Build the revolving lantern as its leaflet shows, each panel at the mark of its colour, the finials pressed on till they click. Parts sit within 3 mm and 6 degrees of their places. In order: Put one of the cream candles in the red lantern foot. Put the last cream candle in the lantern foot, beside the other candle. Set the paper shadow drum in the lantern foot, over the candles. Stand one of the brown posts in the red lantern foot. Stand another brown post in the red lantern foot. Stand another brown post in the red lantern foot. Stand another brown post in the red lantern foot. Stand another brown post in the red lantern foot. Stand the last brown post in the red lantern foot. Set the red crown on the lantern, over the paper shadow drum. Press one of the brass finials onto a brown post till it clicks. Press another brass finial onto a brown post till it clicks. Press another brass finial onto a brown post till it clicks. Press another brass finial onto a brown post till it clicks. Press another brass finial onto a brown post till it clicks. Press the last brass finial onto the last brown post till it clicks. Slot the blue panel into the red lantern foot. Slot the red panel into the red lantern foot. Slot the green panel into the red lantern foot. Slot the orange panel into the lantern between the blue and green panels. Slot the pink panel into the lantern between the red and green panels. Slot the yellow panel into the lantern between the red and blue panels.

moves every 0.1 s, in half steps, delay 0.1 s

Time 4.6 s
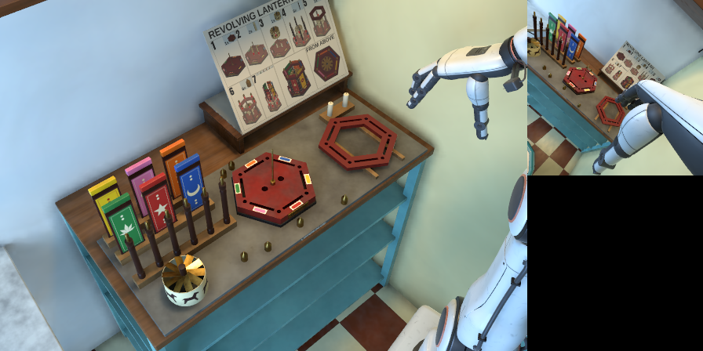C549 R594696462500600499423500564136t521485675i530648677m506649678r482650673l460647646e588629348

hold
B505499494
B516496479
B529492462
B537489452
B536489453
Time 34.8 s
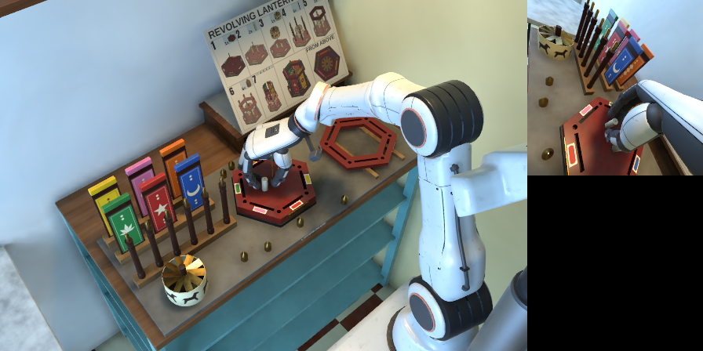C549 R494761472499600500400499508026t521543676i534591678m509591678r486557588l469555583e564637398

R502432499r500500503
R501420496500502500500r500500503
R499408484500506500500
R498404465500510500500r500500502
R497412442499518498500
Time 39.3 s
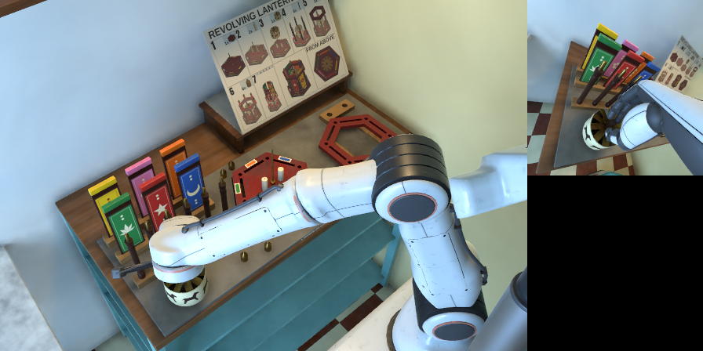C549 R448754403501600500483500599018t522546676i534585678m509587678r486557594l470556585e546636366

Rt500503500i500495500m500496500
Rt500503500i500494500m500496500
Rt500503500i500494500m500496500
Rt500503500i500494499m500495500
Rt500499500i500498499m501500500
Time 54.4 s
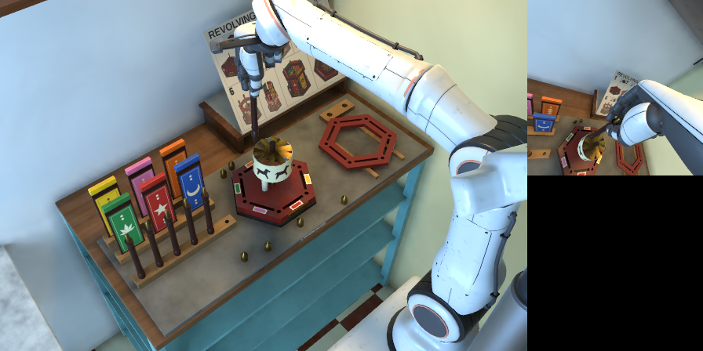C549 R489681475499600502475498597005t522554676i535579678m508581678r486558584l471554578e575630368

R517510572504528499500
R516548566504528499500
R513580557504524499500
R512596547504520499500
R512606538502516499500
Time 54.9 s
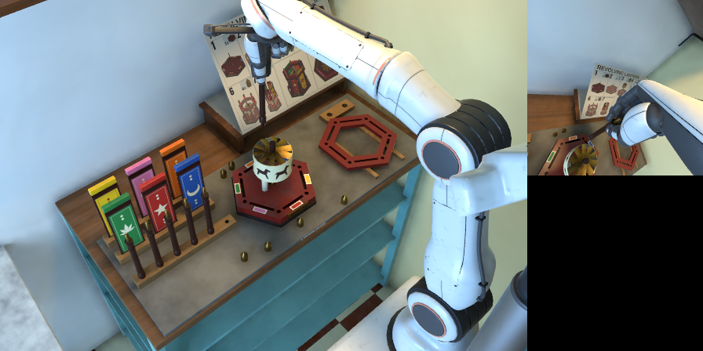C549 R493691493501600503500497600005t522554676i535579678m508581678r486558584l471554578e567632379

R509606531502512499500
R506606519502508499500
R505600509504506499500
R503578503
R502554499502500501500
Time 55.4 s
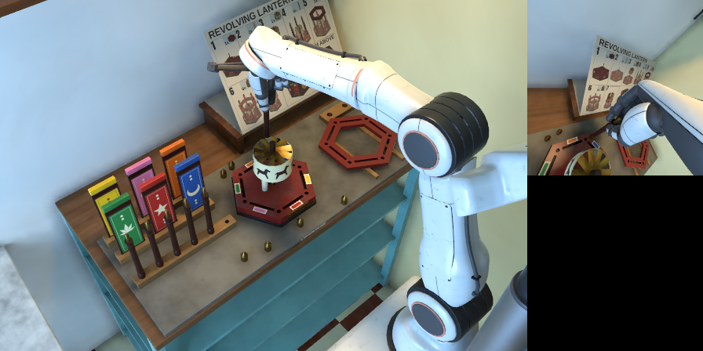C549 R495719499502600504509496600005t522554676i535579678m508581678r486558584l471554578e562634385

R501526498
hold
hold
hold
R504508501
R504516501
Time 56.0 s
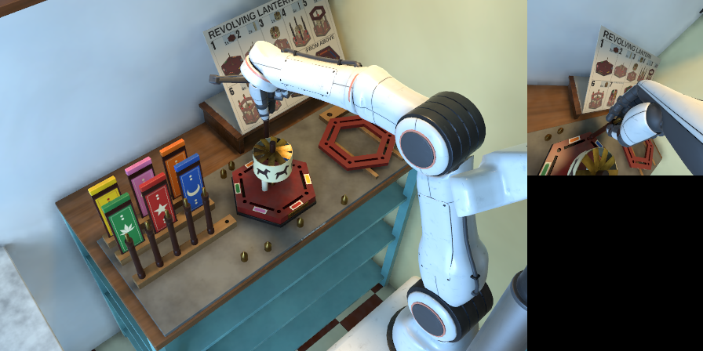C549 R495724499501600505509495599005t522554676i535579678m508581678r486558584l471554578e561634386

R502518501
R502514499
hold
hold
hold
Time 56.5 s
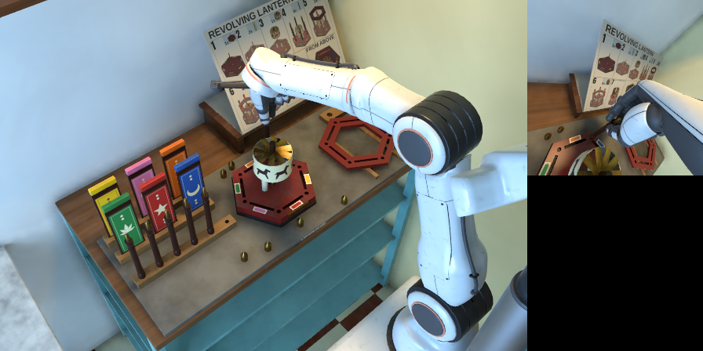C549 R495728499501600505509495600005t522554676i535579678m508581678r486558584l471554578e560635387

hold
R502506499
R502514499
R502518499
R501514498
hold
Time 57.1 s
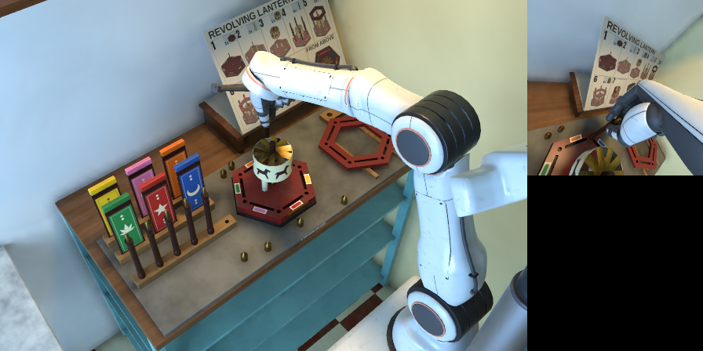C549 R495731500501600505509495600005t522554676i535579678m508581678r486558584l471554578e559635388

hold
R502498499
hold
Rt502515495i498492497m500493497l500499501
Rt500505498i499497499m500498499
R502496499t500499500i500501500m500501500l500501500
Rt500499500i500501500m500501500l501501500
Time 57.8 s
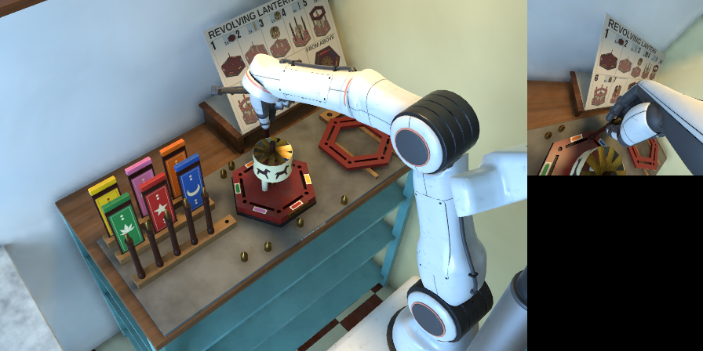C549 R495732499501600505509495600006t522553676i535580678m508582678r486558584l470553578e559635388

Rt500498500i500502500m500502500
Rt500498500i500502500m500502500l501500500
Rt500495500i500507500m500505500r500499502l501500501
Rt500491500i499510499m501509499r500499503l500500502
Rm501506500
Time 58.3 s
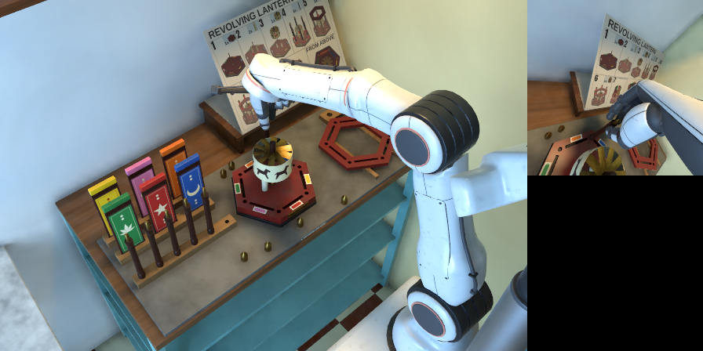C549 R495731500501600505509495599017t521549676i535586678m508587678r486557585l470554578e559635388

Ri499504500m501502500r500500503l500500502
Rr500500503l501500502
R501494498r500500503l501500502
R501476498r500500503l501501502
R501456498t500500501r500500503
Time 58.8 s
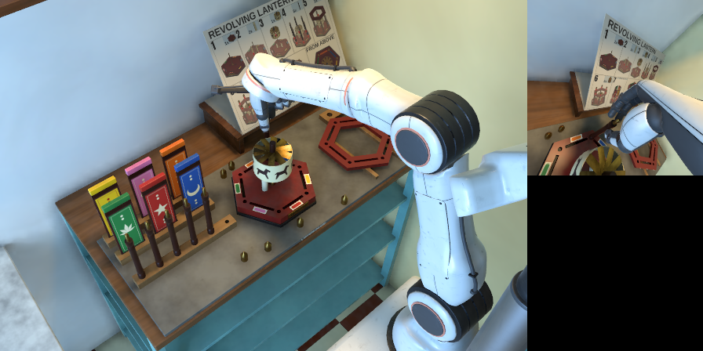C549 R495731499501600505509495599028t521542676i534592678m509591678r486557589l470554582e559635388

R504442499498500501500r500500503l500501501
R501440498498500501500r499500503l500501501
R497444490500496500500l500501502
R491456476500492500500
R479478456498484501500
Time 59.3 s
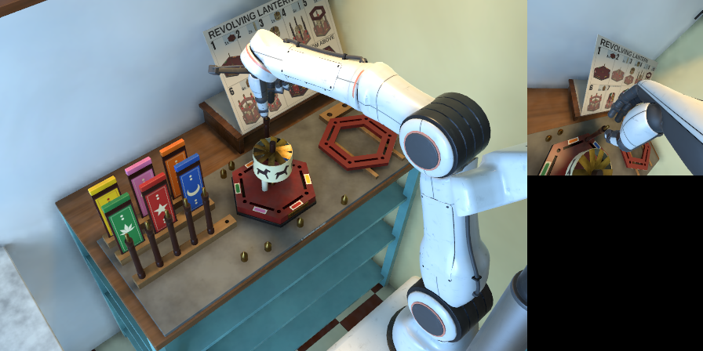C549 R494716498501600505507495600028t521542677i534592678m509591678r486557594l470555584e562634385

R466496437498476499500
R457508421498472499500
R452510410498468501500
R452510410498466501500
R452510410496466501500
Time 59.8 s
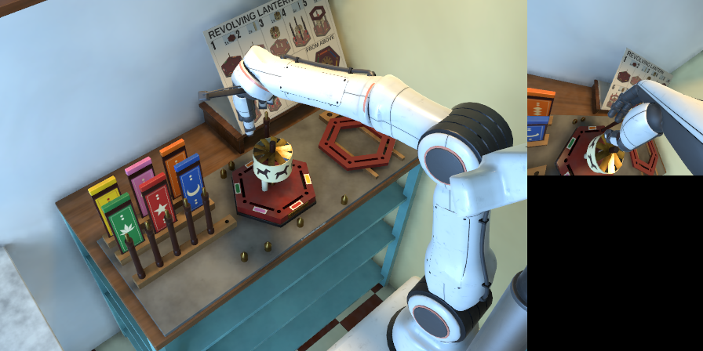C549 R483717479501600504482496598028t521542677i534592678m509591678r485557594l470555585e567631377

R450510411496468501500
R450510411496468501500
R452512410496466501500
R452510410496466501500
R454510416496468499500
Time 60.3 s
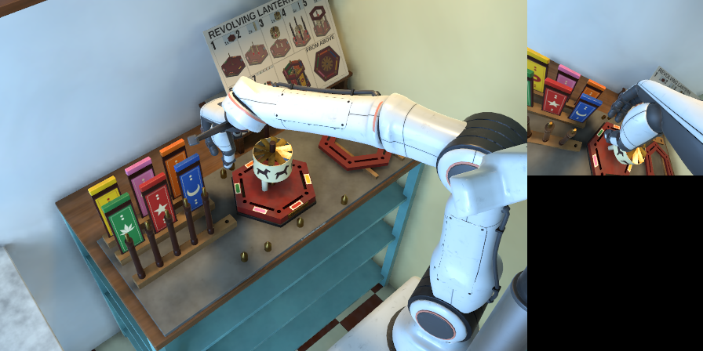C549 R469720455501600503453498588028t521542677i534592678m509591678r485557594l470555585e571630370

R459508427496472499500
R469506445496480501500
R481504464497486503500
R492502481
hold
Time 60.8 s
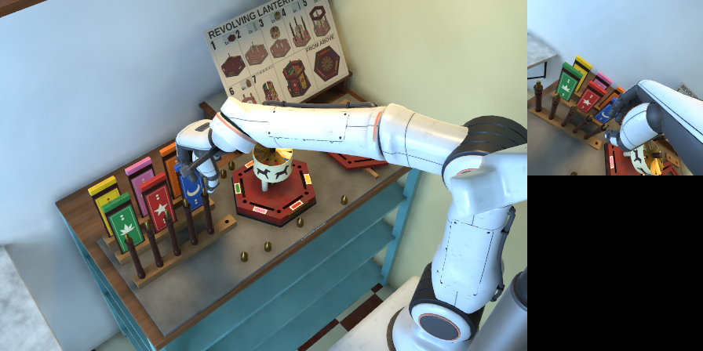C549 R460722439501600502436500577028t521542677i534592678m509591678r485557594l470555585e572630368

R502500499498500501500
hold
R502502501
R502514501
R502530501
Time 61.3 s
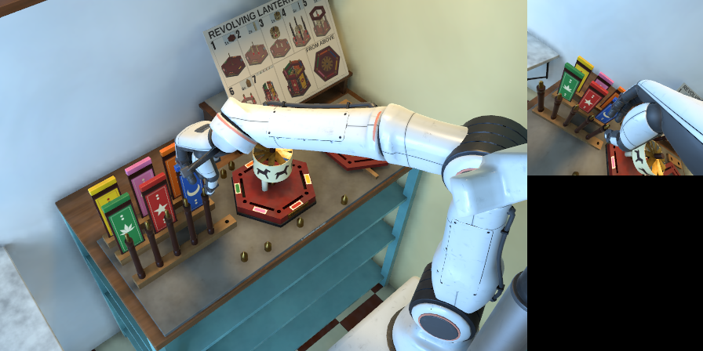C549 R460722439501600501436500577028t521542677i534592678m509591678r485557594l470555585e572630368

R502542501498500501500
R502542501
R502538501
R502530501
R502516501
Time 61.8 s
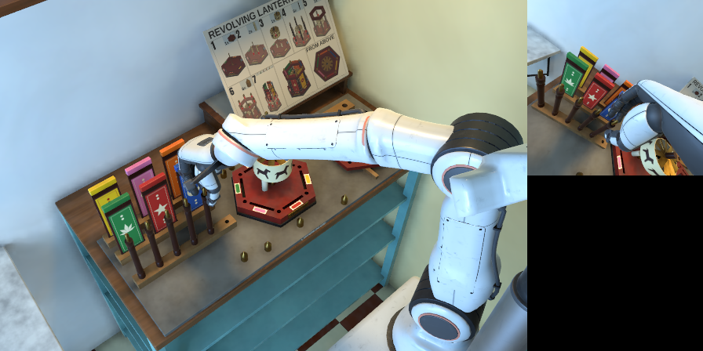C549 R460733439501600500436501577028t521542677i534592678m509591678r485557594l470555585e569630370

hold
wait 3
Rt500506500i500495500m500495500
hold
Rt500506500i500495500m500495500
Rt500505500i500494500m500495500
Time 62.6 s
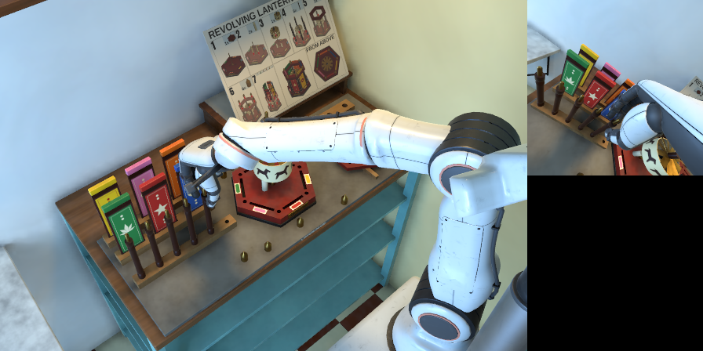C549 R460735439501600500436501577020t521546677i534588678m509587678r485557594l470555585e568630370

Rt500505500m500495500
Rt500505500i500494500m500495500
Rt500501500i500494500m500499500
Rt500509497i499496498m500497498r500500498l500500499
Rt501517494i498494497m499493497r500500496l501500496
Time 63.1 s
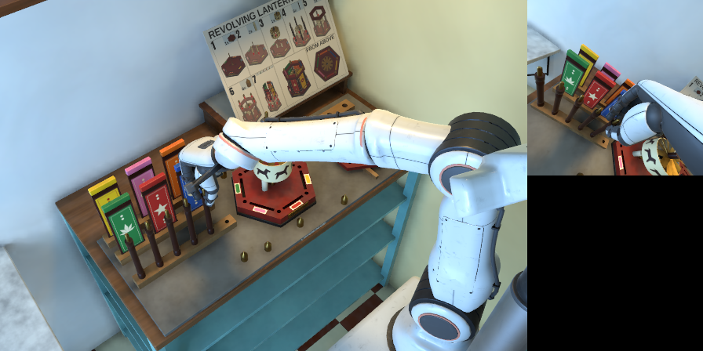C549 R460734439501600500436501577010t521551678i534581679m509582678r485557594l470555585e568630370

Rt502521492i498493496m499491496r500500496
Rt502515495m499493497r500500496l501501496
Ri498492497r500500496l501501496
Rm500493497r500501496
Rr500501496l501501497
